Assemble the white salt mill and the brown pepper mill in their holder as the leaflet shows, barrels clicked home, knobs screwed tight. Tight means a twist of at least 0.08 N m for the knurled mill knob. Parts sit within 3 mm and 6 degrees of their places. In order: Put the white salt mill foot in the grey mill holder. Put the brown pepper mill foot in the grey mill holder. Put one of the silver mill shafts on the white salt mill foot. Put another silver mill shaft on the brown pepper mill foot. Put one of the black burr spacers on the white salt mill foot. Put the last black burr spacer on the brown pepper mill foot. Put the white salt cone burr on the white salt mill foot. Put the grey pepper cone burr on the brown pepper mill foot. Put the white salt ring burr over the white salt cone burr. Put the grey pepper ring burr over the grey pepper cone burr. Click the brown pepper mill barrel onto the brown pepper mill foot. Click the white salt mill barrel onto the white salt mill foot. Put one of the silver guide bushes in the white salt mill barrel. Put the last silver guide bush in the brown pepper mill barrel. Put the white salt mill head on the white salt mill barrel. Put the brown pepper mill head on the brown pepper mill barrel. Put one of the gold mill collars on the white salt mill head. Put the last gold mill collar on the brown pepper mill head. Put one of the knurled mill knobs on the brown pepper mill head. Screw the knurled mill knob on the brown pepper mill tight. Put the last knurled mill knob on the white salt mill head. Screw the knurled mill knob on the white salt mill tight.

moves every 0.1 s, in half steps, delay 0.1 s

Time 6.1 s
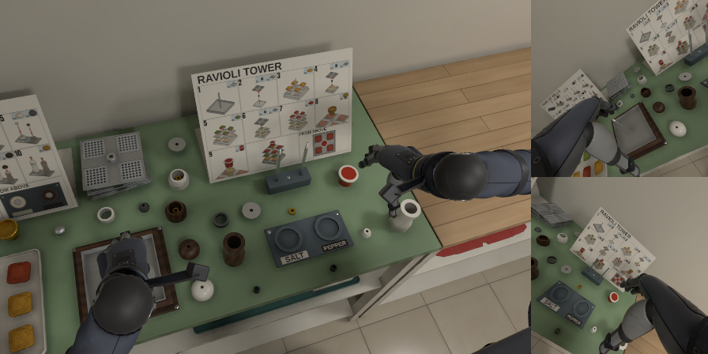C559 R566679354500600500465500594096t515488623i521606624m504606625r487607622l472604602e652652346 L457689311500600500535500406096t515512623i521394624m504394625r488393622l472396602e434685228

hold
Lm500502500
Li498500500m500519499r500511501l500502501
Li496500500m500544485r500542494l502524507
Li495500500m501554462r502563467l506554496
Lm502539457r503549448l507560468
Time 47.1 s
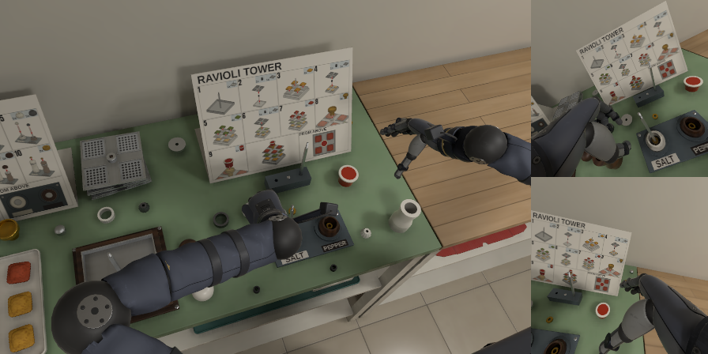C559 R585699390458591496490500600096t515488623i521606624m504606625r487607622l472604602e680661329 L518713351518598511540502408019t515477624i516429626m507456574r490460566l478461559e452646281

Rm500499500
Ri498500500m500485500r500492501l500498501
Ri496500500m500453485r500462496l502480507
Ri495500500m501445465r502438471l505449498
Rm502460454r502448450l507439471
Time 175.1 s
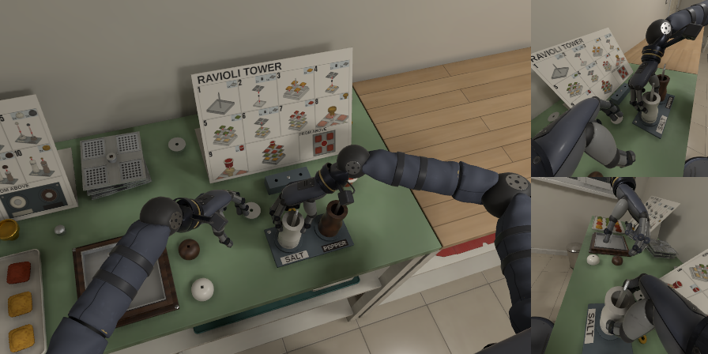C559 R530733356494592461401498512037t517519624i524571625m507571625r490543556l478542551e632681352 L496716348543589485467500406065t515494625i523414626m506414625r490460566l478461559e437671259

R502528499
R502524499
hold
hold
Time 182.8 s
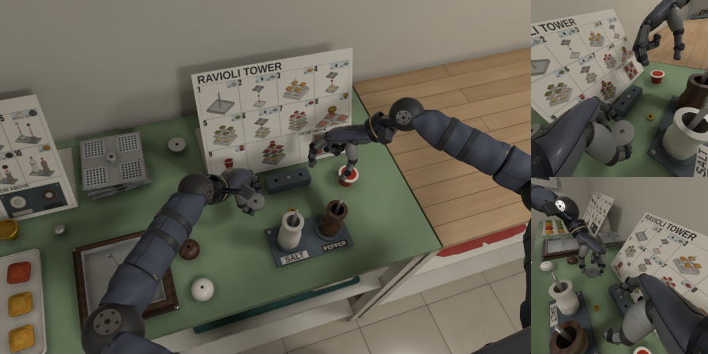C559 R551717388478589460413501549064t515507624i524586625m507586625r490540566l479540560e648672350 L508732373543589487472500404027t515482624i515425625m507456565r490459557l479460552e451680283

L521404478m500499498r500499499l500499499e487444490
L522408474e488446489
L529420469e491458489
L532436466r499499499l500499500e491464486
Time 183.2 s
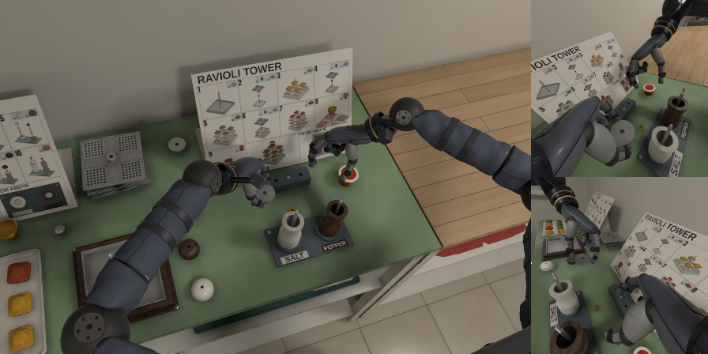C559 R551716388478589460413501549064t515507624i524586625m507586625r490540566l479540560e648672350 L513712368543589487472500404027t515482624i515425625m507455563r490458557l478459551e448668280

L533456465e494472489
L535472466e496478493
L528486472e496484493
L521496478
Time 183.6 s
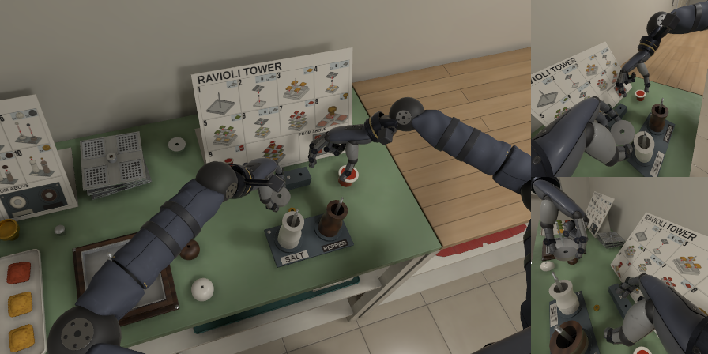C559 R551716388478589460413501549064t515507624i524586625m507586625r490540566l479540560e648672350 L520704360543589487472500404027t515482624i515425625m507455563r490458556l478458551e446662278

L513498487
hold
hold
L500500500
L502500499
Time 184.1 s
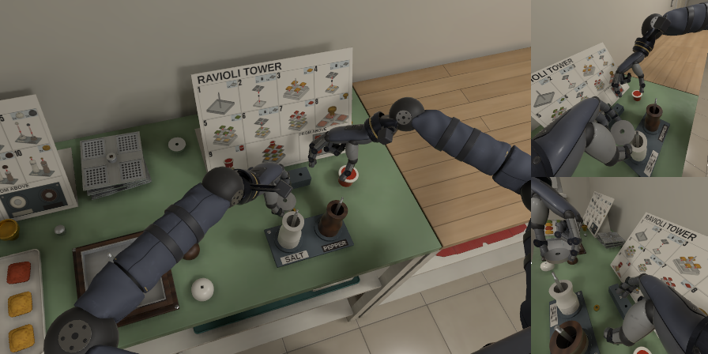C559 R551716388478589460413501549064t515507624i524586625m507586625r490540566l479540560e648672350 L522704358543589487472500404027t515482624i515425625m507455563r490458556l478458551e446660277

L512502495
L525504492
L529504491
L525504492
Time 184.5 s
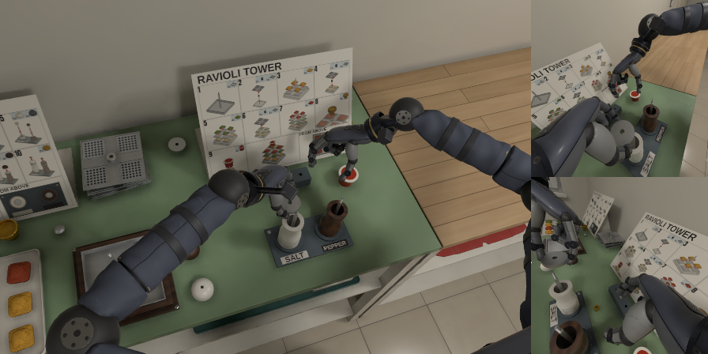C559 R551716388478589460413501549064t515507624i524586625m507586625r490540566l479540560e648672350 L525704357543589487472500404027t515482624i515425625m507455563r490458556l478458551e447660278

L519504492
L515502493502502499500
L507504496
L503508500500500500500
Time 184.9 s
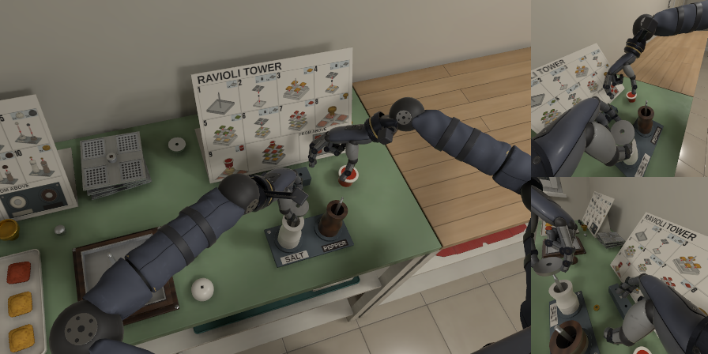C559 R551716388478589460413501549064t515507624i524586625m507586625r490540566l479540560e648672350 L529705356543589487471500404027t515482624i515425625m507455563r490458556l478458551e447660279

L500514500
L500518500
L497520500
L497522500
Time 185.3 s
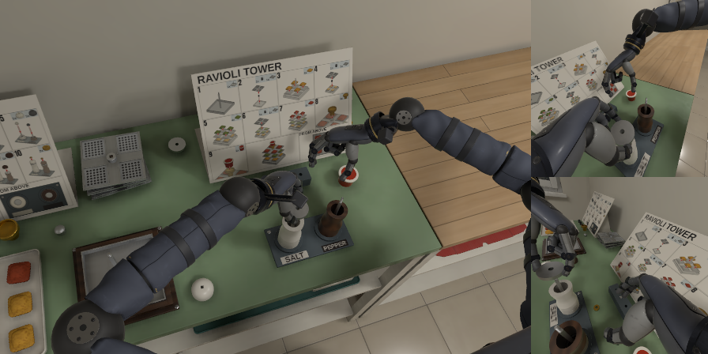C559 R551716388478589460413501549064t515507624i524586625m507586625r490540566l479540560e648672350 L529708356543589487471500404027t515482624i515425625m507455563r490458556l478458551e447661279

L497520500
L500516500e500498500
L500510500e500498500
hold
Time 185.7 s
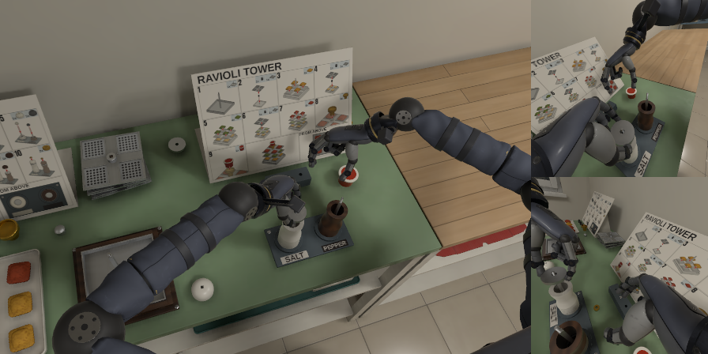C559 R551717388478589460413501549064t515507624i524586625m507586625r490540566l479540560e648672350 L529712356543589487471500404027t515482624i515425625m507455563r490458556l478458551e447663279

Lt500489498r500499500
hold
L500500500
L500510500
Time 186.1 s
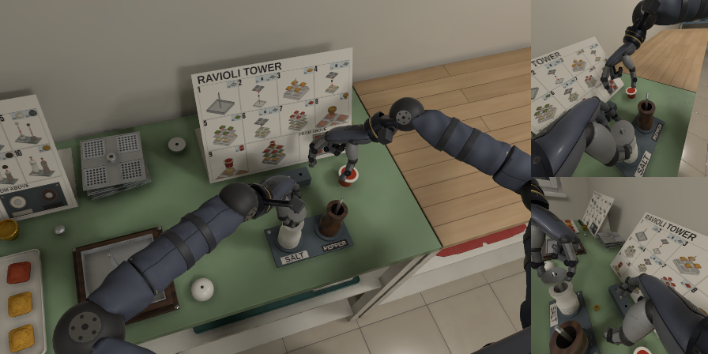C559 R551716388478589460413501549064t515507624i524586625m507586625r490540566l479540560e648672350 L529712356543589487471500404027t514482624i515425625m507455563r490457556l478458551e447663279

L500522500
L500528500
L500530500
L500526500
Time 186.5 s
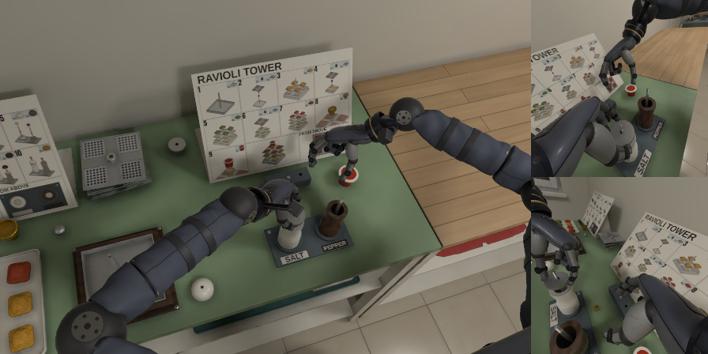C559 R551716388478589460413501549064t515507624i524586625m507586625r490540566l479540560e648672350 L529717356543589487471500404027t514482624i515425625m507455563r490457556l478458551e448665280

L500522497
L500518497
L500514500
hold
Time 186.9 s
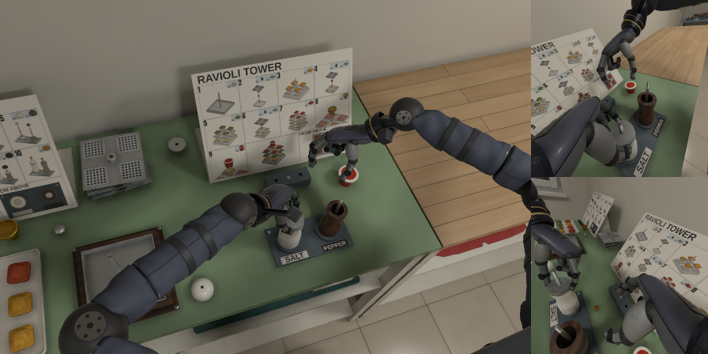C559 R551716388478589460413501549064t515507624i524586625m507586625r490540566l479540560e648672350 L529722356543589487471500404027t514482624i515425625m507455563r490457556l478458551e448667280

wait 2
Lt500494499i501506499
Lt500501500i500501500
Lt500501500i500498500
Lt500502500i500497500
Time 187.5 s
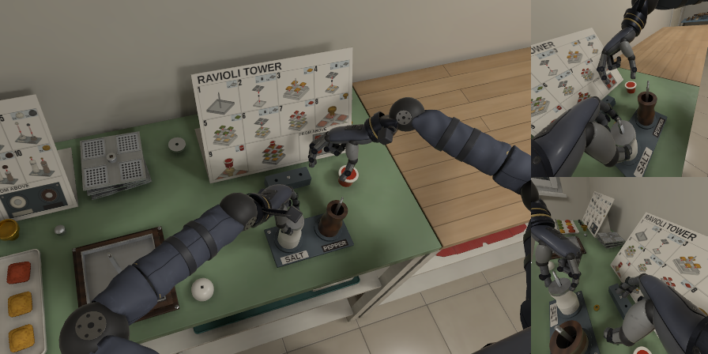C559 R551716388478589460413501549064t515507624i524586625m507586625r490540566l479540560e648672350 L529722356543589487471500404028t514484624i515424625m507455563r490457556l478458551e448668280

Lt500503500i500496500
Lt500506500i500494500m500501503r500501502l500501501
L500500500m500501506r500500504l500500503
Lm500500507r500501504l500501503
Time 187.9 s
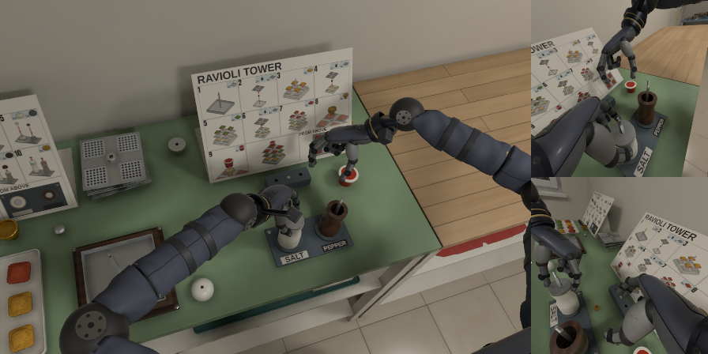C559 R551716388478589460413501549064t515507624i524586625m507586625r490540566l479540560e648672350 L529722356543589487471500404034t514487624i515419625m507456563r490457557l478458551e448668280

Lm500500506r500501503l501502506
Lm499500505r500503504
L494492502m499500504r500502504l500500503
L484478503l500500502
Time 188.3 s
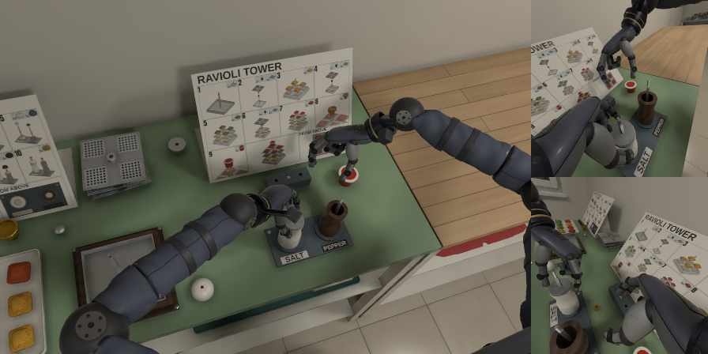C559 R551716388478589460413501549064t515507624i524586625m507586625r490540566l479540560e648672350 L529722356543589487471500404039t514491624i515417625m506456572r490459562l478461557e448668280

L471462509m500500501r500500502e491482486
L460448512r500500502e491478486
L446448516
L429460517500502500500l501500500
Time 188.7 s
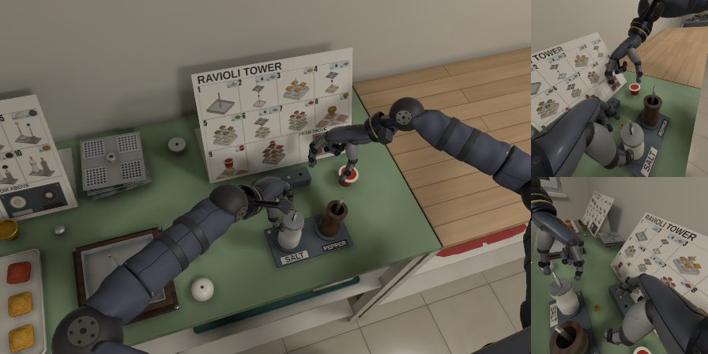C559 R551716388478589460413501549064t515507624i524586625m507586625r490540566l479540560e648672350 L523715358543589487471500404039t514491624i515417625m506456574r490460565l478461559e446665278

L416484517
L409512518500504500500
L415528516
L423528514499504498500e495518491
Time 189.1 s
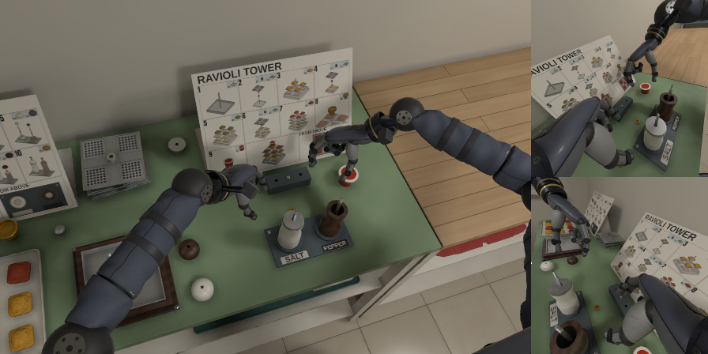C559 R551716387478589460413500549064t515507624i524586625m507586625r490540566l479540560e648672350 L506711362543589487469500405039t514491624i515417625m506456574r490460566l479461559e443668273

L436522511e498516494
L451516509500502500500e500512500
L468512505e501510502
Le501506502
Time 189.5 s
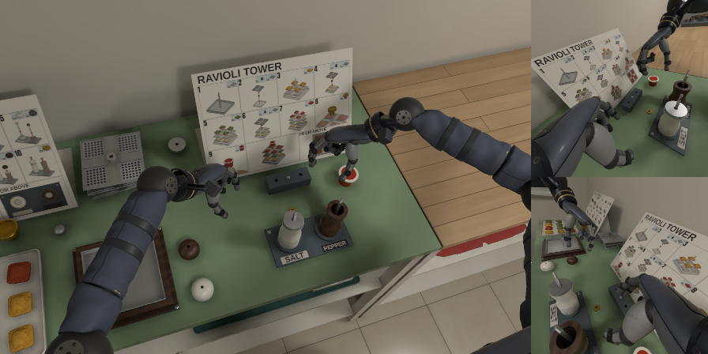C559 R551716388478589460413500549064t515507624i524586625m507586625r490540566l479540560e648672350 L492716364543589485467500405039t514491624i515417625m506456574r490460566l479461559e443672272

hold
hold
R500500500
B504500500
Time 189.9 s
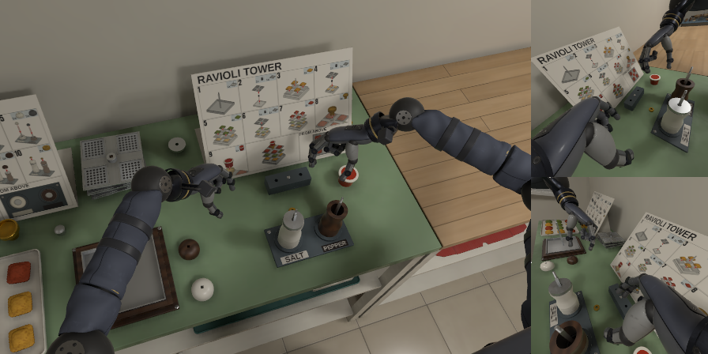C559 R551717388478589460413501549064t515507624i524586625m507586625r490540566l479540560e648671350 L490717364543589485467500406039t514491624i515417625m506456574r490460566l479461559e443672272

B516500500
B529500500
B536500500
B531500500
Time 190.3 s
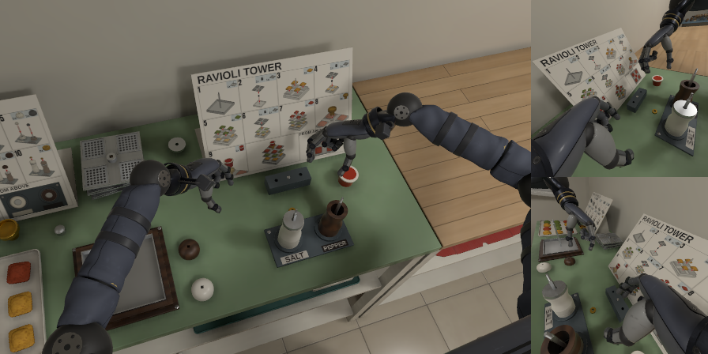C559 R549716392478589460413500549064t515507624i524586625m507586625r490540566l479540560e645671356 L488716369543589486467501405039t514491624i515417625m506456574r490460566l479461559e440672278

B518500500
L504492489501502502500
hold
hold
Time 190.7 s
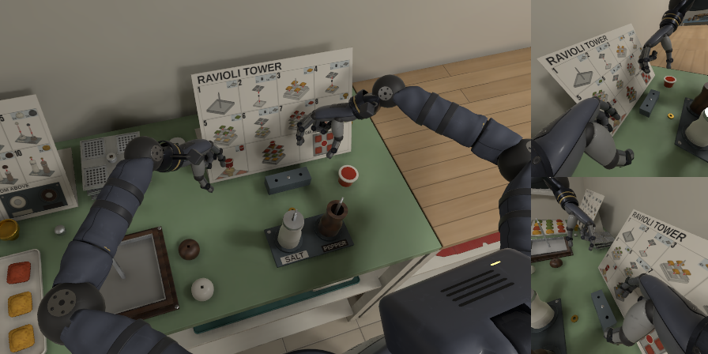C559 R545718404479589459413501549064t515507624i524586625m507586625r490540566l479540560e643671364 L484718381543589484467499406039t514491624i515417625m506456574r490460566l479461559e437672286

hold
L498504507
hold
hold
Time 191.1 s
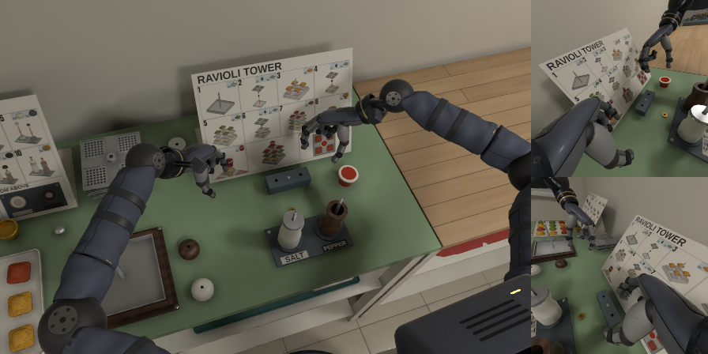C559 R547715400478589461413500549064t515507624i524586625m507586625r490540566l479540560e643671363 L485716377542589486467501406039t514491624i515417625m506456574r490460566l479461559e438672286

hold
hold
L491504508500486500500
L476516527500474500500
